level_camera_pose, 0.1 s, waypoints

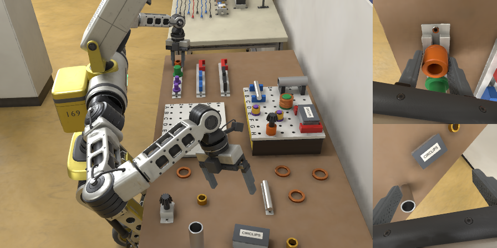R 72 752 700, 30 94 -17, 78 -34 -53, 110. L -99 941 1710, -6 98 -20, 96 0 -28, 38. Base. Camera 976, -4 61 79, 100 6 0
R518688425530594483578466447110 L475735677494598480596500472038 B500500500

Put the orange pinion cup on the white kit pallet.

R518688425530594484579466448110 L475735677494598481596500471024 B499500500
